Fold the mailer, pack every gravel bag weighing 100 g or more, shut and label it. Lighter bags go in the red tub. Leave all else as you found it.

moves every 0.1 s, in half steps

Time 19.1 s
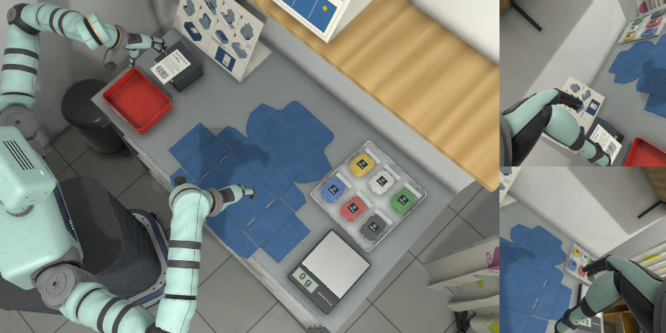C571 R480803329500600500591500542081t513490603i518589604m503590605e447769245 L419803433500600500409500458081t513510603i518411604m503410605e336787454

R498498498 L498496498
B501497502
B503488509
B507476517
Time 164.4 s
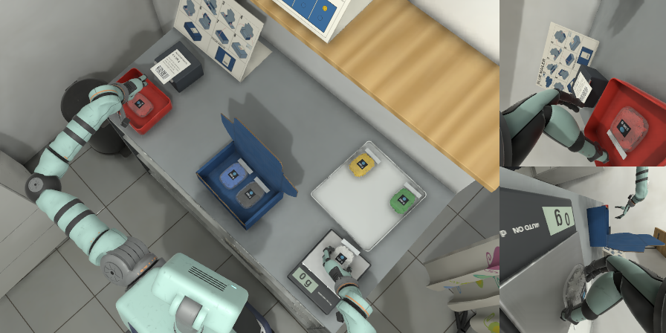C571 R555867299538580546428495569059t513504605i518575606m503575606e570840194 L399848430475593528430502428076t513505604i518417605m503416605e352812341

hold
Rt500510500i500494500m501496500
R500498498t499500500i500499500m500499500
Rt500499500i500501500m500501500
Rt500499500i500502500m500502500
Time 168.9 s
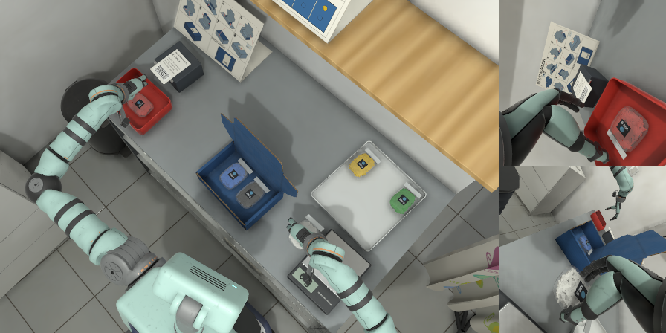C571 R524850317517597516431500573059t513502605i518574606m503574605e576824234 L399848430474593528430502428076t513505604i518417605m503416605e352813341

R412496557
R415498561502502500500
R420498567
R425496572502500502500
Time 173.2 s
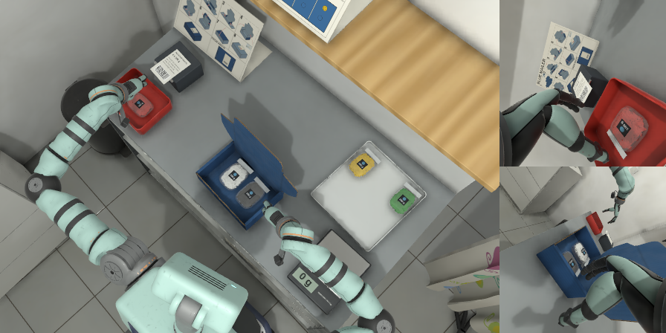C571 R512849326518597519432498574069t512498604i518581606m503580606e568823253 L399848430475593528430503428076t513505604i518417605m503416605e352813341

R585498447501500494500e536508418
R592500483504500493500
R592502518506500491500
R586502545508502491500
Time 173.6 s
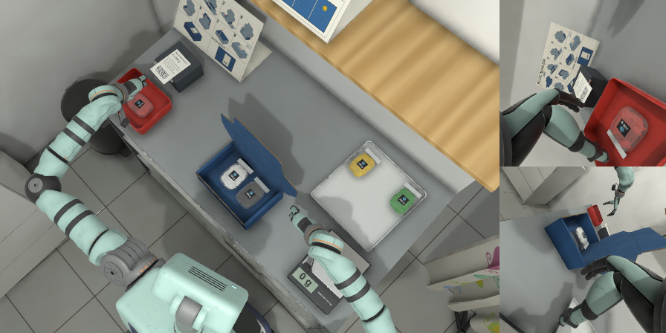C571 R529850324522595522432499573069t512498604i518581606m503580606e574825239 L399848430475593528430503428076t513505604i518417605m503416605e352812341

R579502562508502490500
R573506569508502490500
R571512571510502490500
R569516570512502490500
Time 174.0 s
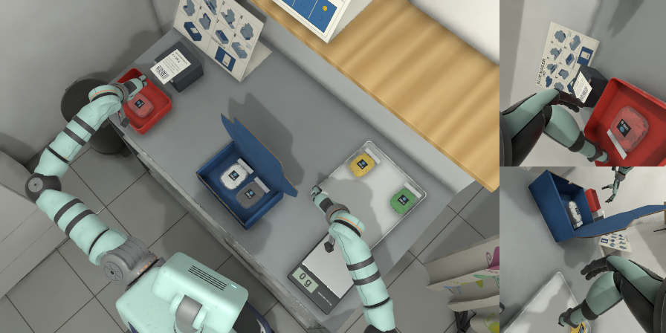C571 R548852341529591528433499574069t512498604i518581606m503580606e572828244 L399848430475593528430503428076t513505604i518417605m503416605e352813341

R566520572513502488500
R566520574513504488500
R565520576512504490500
R564522575512502490500
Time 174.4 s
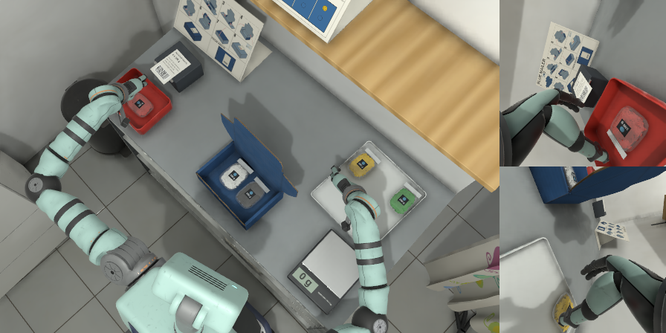C571 R561856356535588534434498575069t512498604i518581606m503580606e566831254 L399848430475593528430503428076t513505604i518417605m503416605e352813341

R564522573515502489500
R564520575515504489500
R559518568512504490500
R534510540
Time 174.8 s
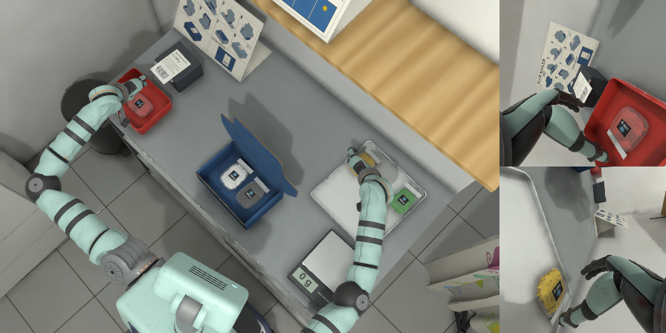C571 R576862374541582541435495576069t512498604i518581606m503580606e555830269 L399848430475593528430503428076t513505604i518417605m503416605e352813341

hold
R500498498503502497500
hold
hold
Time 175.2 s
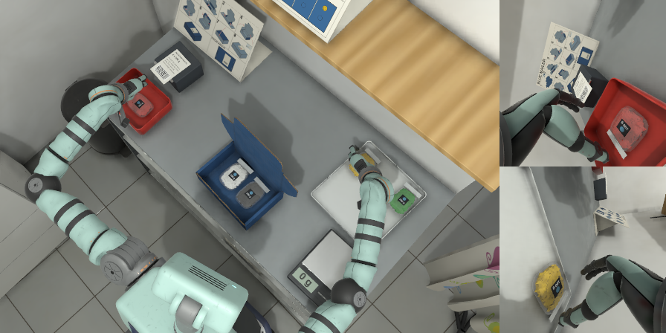C571 R577862375542581541435495576069t512498604i518581606m503580606e553829271 L399848430475593528430503428076t513505604i518417605m503416605e352813340

R497514495500502500500
R497532493498506500500
R497536493498508500500
R500534490500506500500
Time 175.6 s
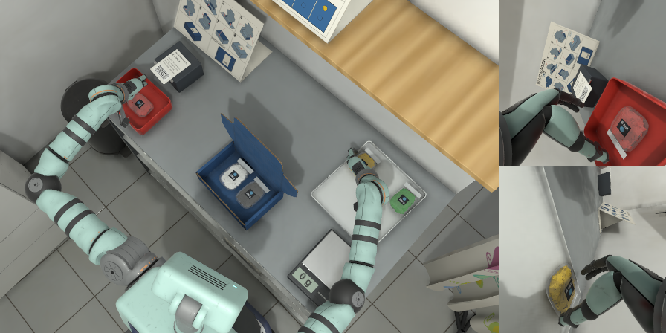C571 R577869374544581539438496579069t512498604i518581606m503580606e553832271 L399848430475593528430503428076t513505604i518417605m503416605e352813341

R514520474
R525504462500502500500
R513498478
R496502499
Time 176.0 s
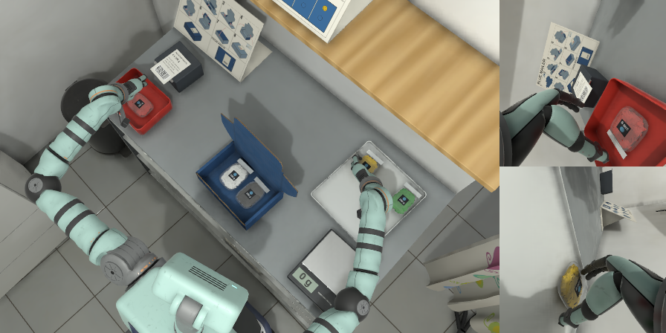C571 R580871370545581538439496579070t512498604i518581605m503580606e556836266 L399848429475592528430503428076t513505604i518417605m503416605e352813340

R493510505
R496520501
R499514496
R501502494
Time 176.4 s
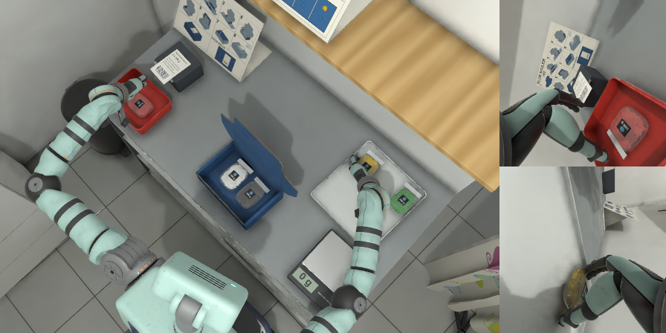C571 R579875371545581538439496579070t512498604i518581606m503581606e554837267 L399848430475593528430503428076t513505604i518417605m503416605e352813341

Rt501500500
hold
hold
Rt501503500i500498500m500501500
Rt501505500i500496500
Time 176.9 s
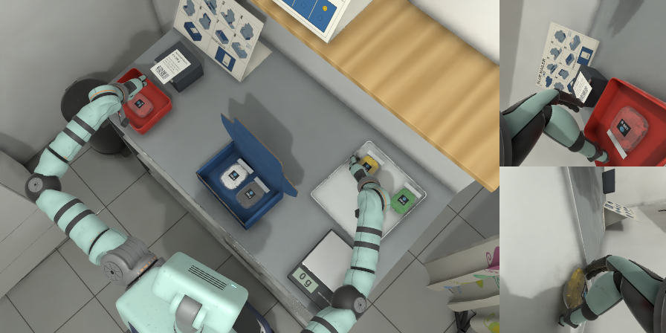C571 R579875371545581538439496579069t512499604i518580606m503581606e554837267 L399848430475593528430503428076t513505604i518417605m503416605e352813341

Rt500505500i500496500
Rt500506500i500496500
Rt500503500i500501500
Rt501507501i500496501m500498500
Rt501514500i500491501m500495500
Rt502520499i500485500m500493500
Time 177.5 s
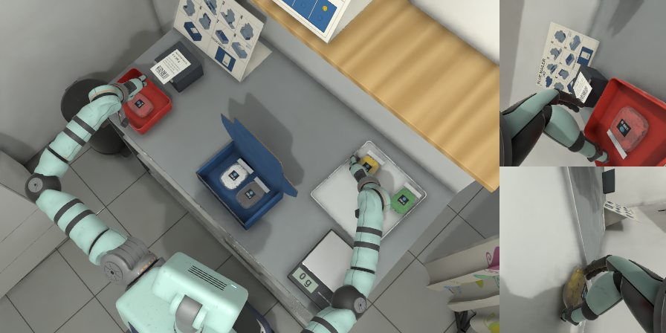C571 R579875371545581538439496579062t512504605i518578606m503580606e554837267 L399848430475593528430503428076t513505604i518417605m503416605e352813341

hold
Rt502519499i500485500m500494500
hold
hold
R499452496
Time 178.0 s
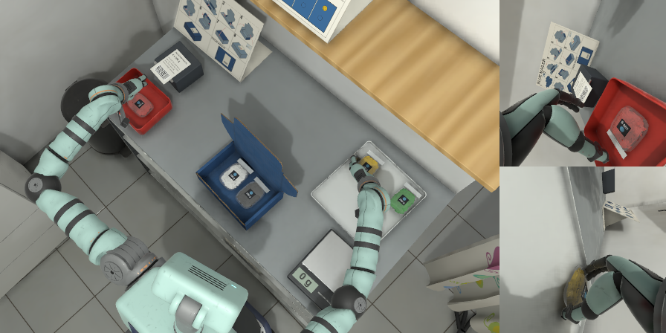C571 R579874371545581538439496580060t512505605i518577606m503579606e554837267 L399848430475593528430503428076t513505604i518417605m503416605e352813341

R496412489
R486416460500498500500
R476442429500496500500e554498430
R471468408500494500500e554510411
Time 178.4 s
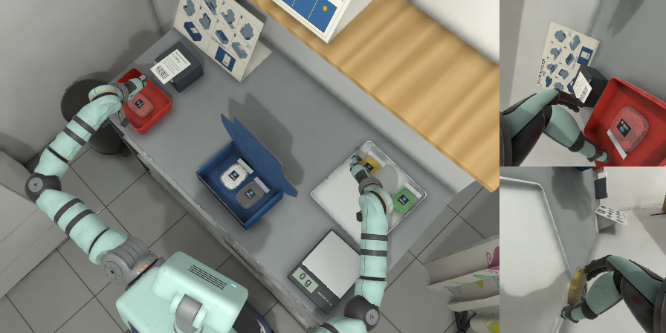C571 R577859363545581539439497579059t513506605i519576606m503578606e563833258 L399848430475593528430503428076t513505604i518417605m503416605e352813340

R469488399500492502500e547516408
R467498399500492502500e536516408
R467498399500492502500e530510408
R465496398500492502500t500519498m502494499
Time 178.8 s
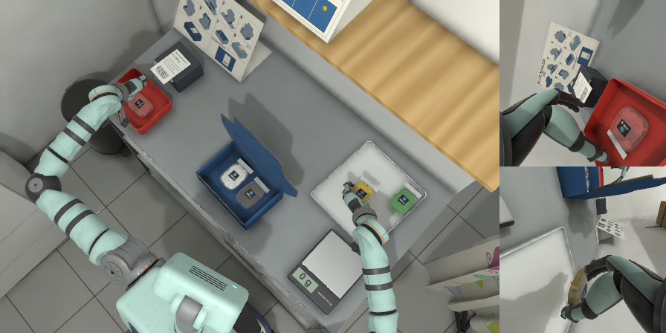C571 R570858345543580541435496576059t513506605i519576606m502578606e572836236 L399848430475593528430503428076t513505604i518417605m503416605e352812341

R465498398500494502500
R467498399500494502500
R467498397498492502500
R467498397498492502500
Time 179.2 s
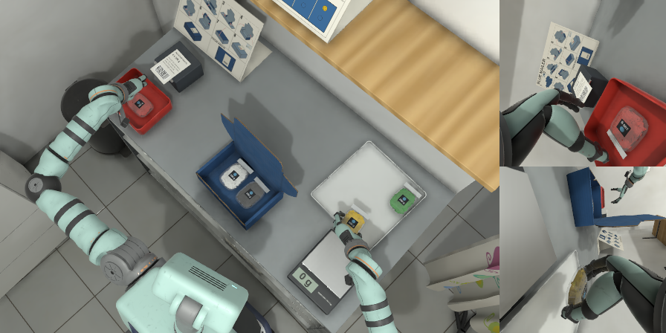C571 R562857320541580543431496572059t513506605i519576606m504578605e576835215 L399848430475593528430503428076t513505604i518417605m503416605e352813341

R466500401498494502500
R470510412500494502500
R476522429500494502500i497486499m501495500
R487538458
